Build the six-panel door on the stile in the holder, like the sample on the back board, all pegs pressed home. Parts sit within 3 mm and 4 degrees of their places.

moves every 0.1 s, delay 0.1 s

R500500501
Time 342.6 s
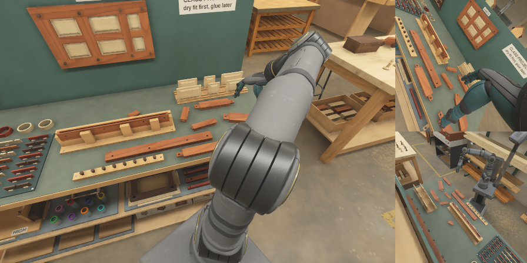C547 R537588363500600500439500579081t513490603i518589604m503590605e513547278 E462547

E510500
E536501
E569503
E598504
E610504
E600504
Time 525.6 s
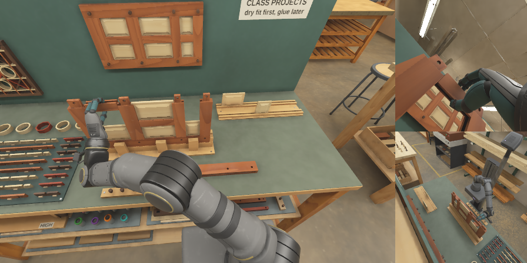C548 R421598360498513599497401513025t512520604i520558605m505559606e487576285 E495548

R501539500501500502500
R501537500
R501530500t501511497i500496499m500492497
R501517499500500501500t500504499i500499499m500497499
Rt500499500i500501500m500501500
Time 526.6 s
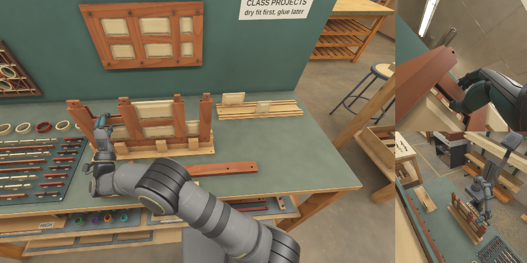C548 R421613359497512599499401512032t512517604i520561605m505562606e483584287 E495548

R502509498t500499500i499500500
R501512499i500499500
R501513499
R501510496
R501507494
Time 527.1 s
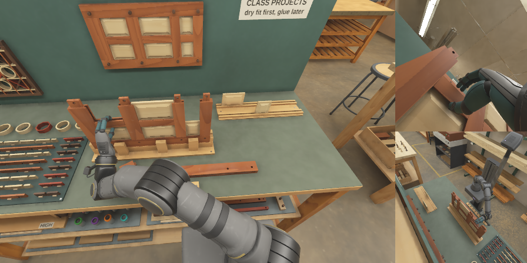C548 R422617358497512599499401512035t512515605i520561605m505563606e482587287 E495548

R501504494m500501500
Rt501501500m500500499
Ri500501500
hold
Rm500499500
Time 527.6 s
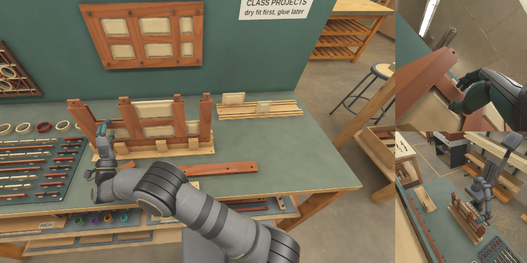C548 R422618356497512599499401512034t512516605i520562605m505563605e482587287 E495548

hold
R502499496
R502499487
R502504482494498498500t500496500i500505500m500505500
R501511482482495495500
R501518487470492491500t500496500
R503524493461490488500
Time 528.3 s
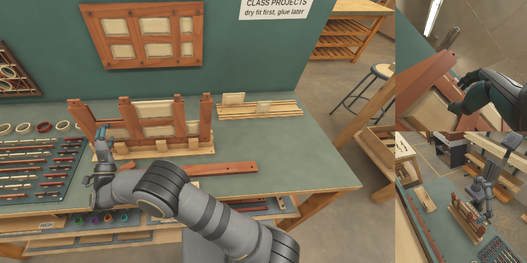C548 R422622350493531595492405531042t512512605i520567605m505567605e485581285 E495548

R508527495458489486500
R513528495456488485500
R517527492456487485500
R518525490455485486500
R516524489455484488500
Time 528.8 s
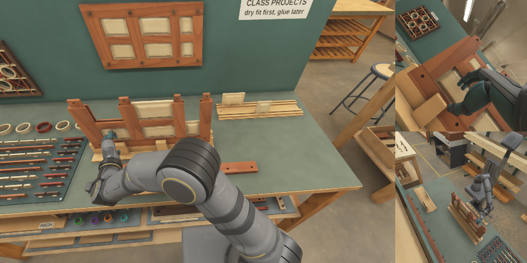C548 R426634347492576564469437571043t512512605i520567605m505567605e500564286 E495548

R514523488455483491500
R510525489460484495500
R506529491469488498500
R503529494480492500500
R501525497
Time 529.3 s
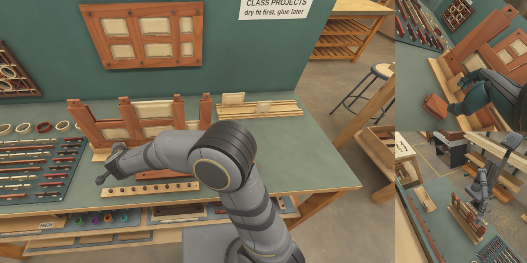C548 R430647342491598517450481585043t512511605i520567605m505567605e509560289 E495548

R501517500496498500500
hold
hold
hold
R501500500
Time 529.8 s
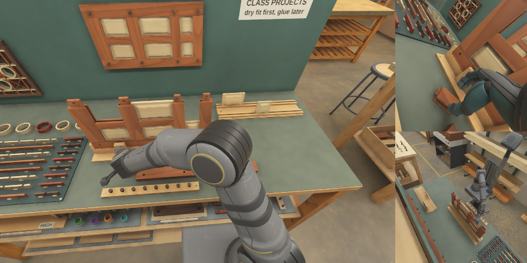C548 R430650341491599515449483584043t512511605i520567605m505567605e508561290 E495548

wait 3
R501504500500498500500
R500508499500497500500
R500514499
R500517499500498500500
R501516499
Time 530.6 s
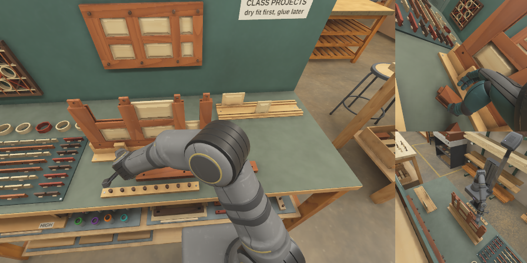C548 R429654341491599515447483583043t512511605i520567605m505567605e507563292 E495548

R501512500
hold
R501503501
hold
Rt500504500i500498500m500497500
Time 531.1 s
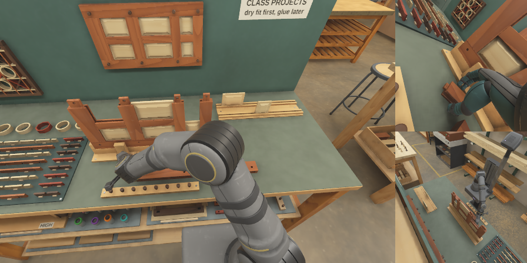C548 R430657341491599515447483583043t512512605i520567605m505567605e506564293 E495548

Rt500506500i500495500m500495500
Rm500495500
Rt500505500i500495500m500495500
Rt500504500i500496500m500495500
Rt500504500i500496500m500495500
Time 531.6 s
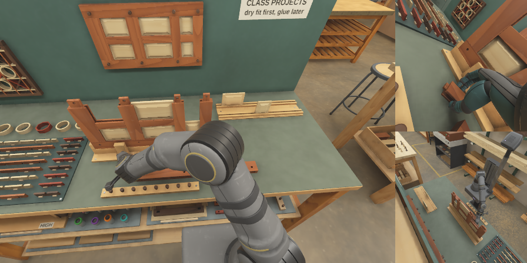C548 R430657341491599515447483583029t513518605i520560605m505560605e506564293 E495548

Rt500504500i500496500m500495500
Rt500501500i500501501m500499500
Rt500506499i500499500m500498499
Rt501511497i499496499m500495498
Rt501514496i499494498m500493497
hold
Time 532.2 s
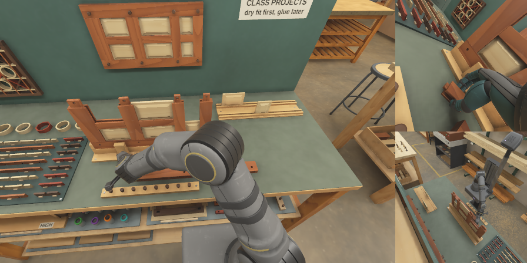C548 R430657341491599515447483583025t513521604i520559605m506559605e506564293 E495548

Rt501513497i500493499m500492498
hold
hold
hold
hold
R501491500
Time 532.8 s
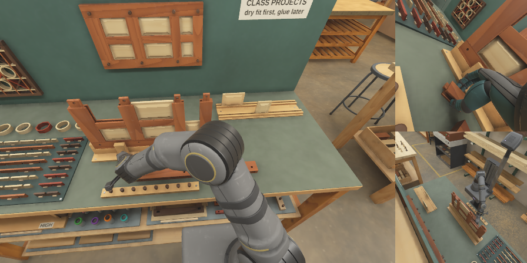C548 R430657341491599515447483583025t513521604i520559605m506558606e506564293 E495548

R503481500501499499500
R511467499506492496500
R522458498513485491500
R533455496520476486500
R540455495525471482500
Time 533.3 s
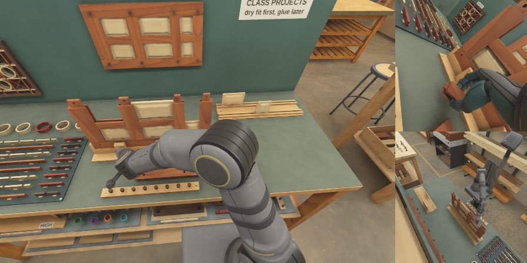C548 R436644341497596528432478569025t513521604i520559605m506558606e513557286 E495548

R544457495528469480500
R546458496528468479500
R546458496528468478500
R546458497527468476500
R544458499525470475500
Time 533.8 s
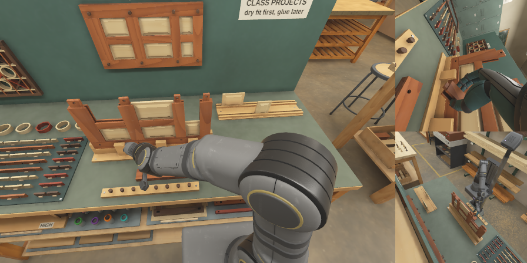C548 R453626340502578562404484524025t513521604i520559605m506558606e528548269 E495548

R543459501523471473500
R542457504522473471500
R542456506522474468500
R541455509521475466500m499492497
R540456512519476463500
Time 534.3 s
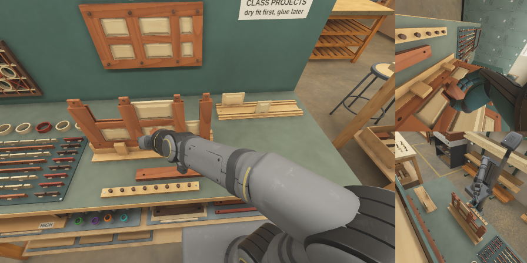C548 R468610342502557582402518490025t513521604i520559605m506558606e539548252 E495548

R537457515517478461500
R535460517516479460500
R533462519515480459500
R532464521514481458500
R531467523513482457500
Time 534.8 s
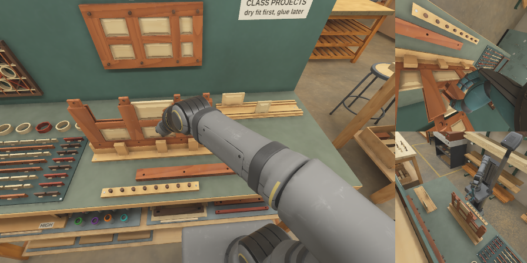C548 R482592349500534594437573474025t513521604i520559605m505558605e540549248 E495548

R530469523512483457500
R529470524512483457500
R528472525511484458500
R523483531510486464500
R517498536508489471500
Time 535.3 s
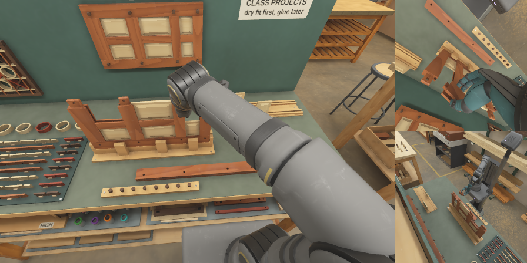C548 R492582358494521598488597478025t513521604i520559605m505558605e538548253 E495548

R510515531505493482500
R505527520
R502528509
R501524503
R501515501
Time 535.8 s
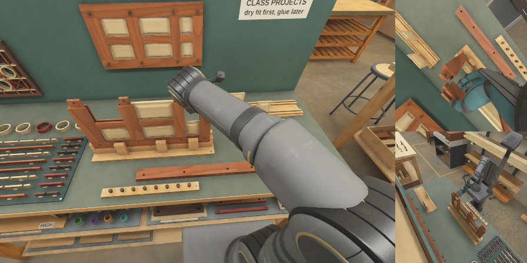C548 R494589366491518598505598482025t513521604i520559605m505558605e535548258 E495548

hold
hold
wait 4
R501500501500500499500
R501500501500501496500
R501500501500501493500
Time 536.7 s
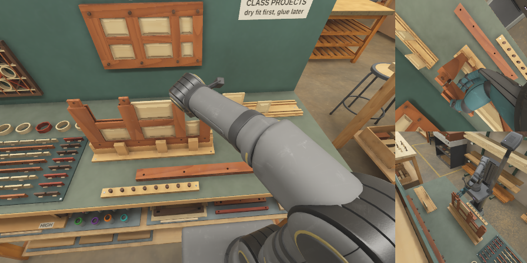C548 R494591366491518598505598482025t513521604i520559605m505558605e535548259 E495548

R500500501499501492500
R500501501499501493500
R500504501
R500505501500500498500
R500504501
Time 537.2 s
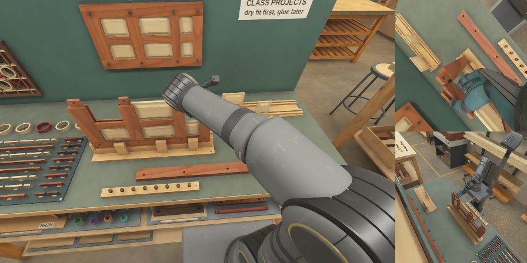C548 R494592366494520598513597481025t513521604i520559605m505558605e534548261 E495548

R499503500500500501500
R499504500500500504500
R500506500499500506500
R501507501499500506500
R502507501499500505500
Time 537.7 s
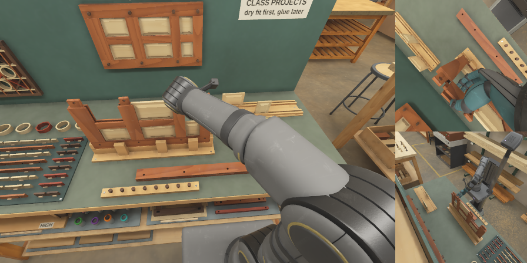C548 R494594366493519598510598481025t513521604i520559605m505558605e534548260 E495548

R502508501500500504500
R501507501500500504500
R501506500
R501504500
hold
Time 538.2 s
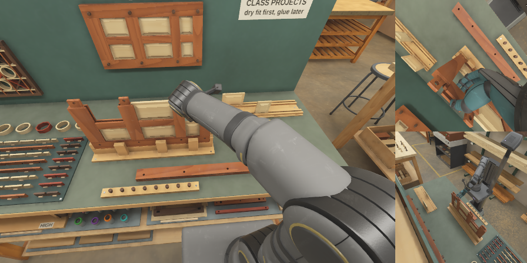C548 R494597366492519598504598481025t513521604i520559605m505558605e535548260 E495548

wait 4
R500500501
R500501501
hold
hold
hold
R501501501
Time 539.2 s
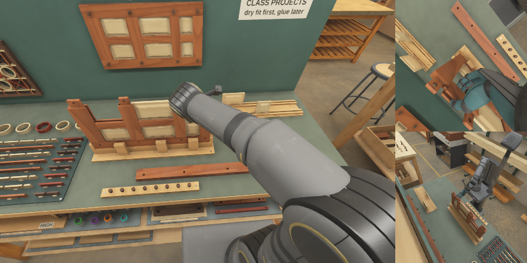C548 R494598366492520598504598481025t513521604i520559605m505558605e534548260 E495548

R501508501
R501518501
R500531500
R500539500
R500537500
R501529500t500509498i499495499m500494498
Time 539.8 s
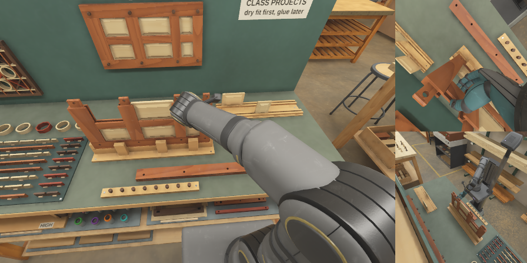C548 R494607366492519598504598481025t513521604i520559605m505558605e533548263 E495548

R501517500t500503499i500498499m500498499
Rt500499500i500501500m500501500
R500502499t500499500i500502500m500501500
R500500499t500499500i500502500m500502500
R500500498t500498500i500503500m500502500
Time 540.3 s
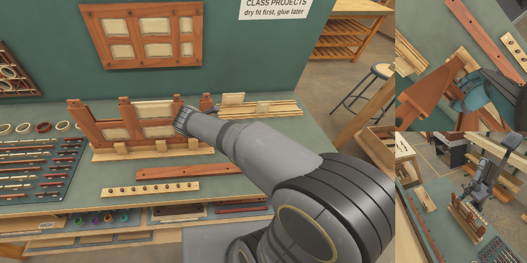C548 R494613366492519598504598481029t513518604i520560605m506560605e533548264 E495548

R501502497t500498500m500502500
R501505497
R501509498
R501512499
R501514499
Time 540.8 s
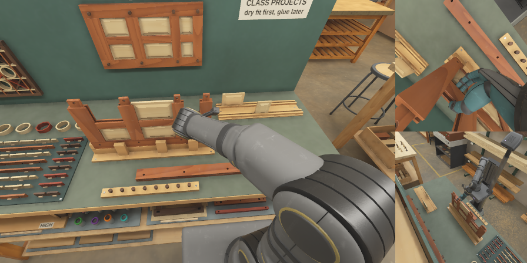C548 R494615364492519598504598481033t513517604i520563605m506562606e533548264 E495548

R501511496
R502508494
Rm500501500
R501502497
hold
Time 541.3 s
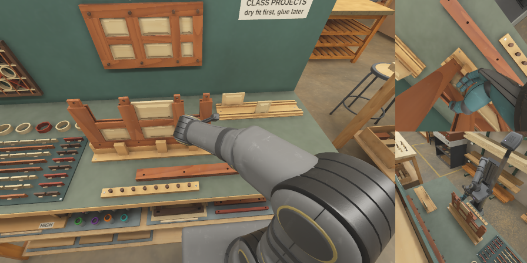C548 R494618363492519598504598481034t513517604i520563605m506563606e533548264 E495548

hold
Rm500499500
hold
R501500496
R502500488
R510501483499505503500t500501500i499499500m500499500
R524502483497514509500t500505500i499497500m500497499
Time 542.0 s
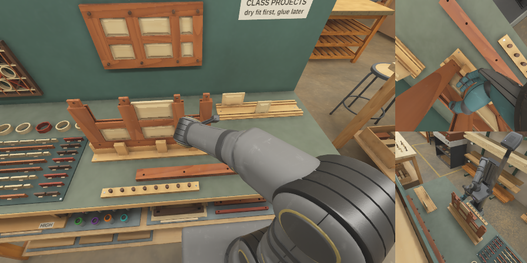C548 R494618361492520598504598481033t513517604i520563605m506562606e533548262 E495548

R538503491495525516500t500502500m500498500
R549505501493533521500t500503500m500498500
R554506511493538524500t500507499i500496499m500496499
R554507518493539525500t500499500i500499500m499500500
R552508524494540526500t500498500m500501500
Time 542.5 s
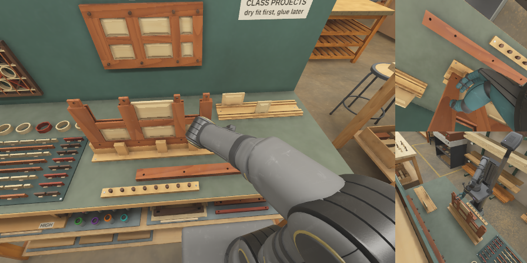C548 R511620359522528593474594478023t513523604i520558605m506558605e535548259 E495548

R549508529496540527500
R547508534497540527500i500501500
R544508537499539527500
R542508541500539528500
R540509543501539528500
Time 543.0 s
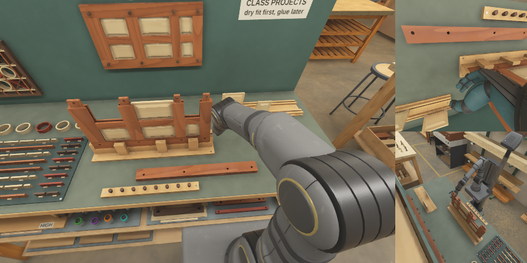C548 R530624370554547570434576499028t513519604i520560605m506560605e534548272 E495548

R539509546501539528500
R538509547502538528500
R538508548502538528500
R538507547503538529500
R539505546503538529500
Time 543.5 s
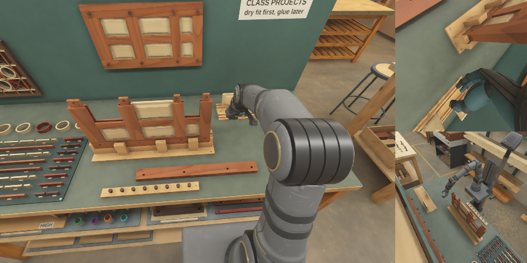C548 R546628387560570539421546540028t513519604i520560605m506560605e536554290 E495548

R539504545504537529500
R540501544504536530500
R541498543505536530500
R542494541506536531500
R542491538507535532500
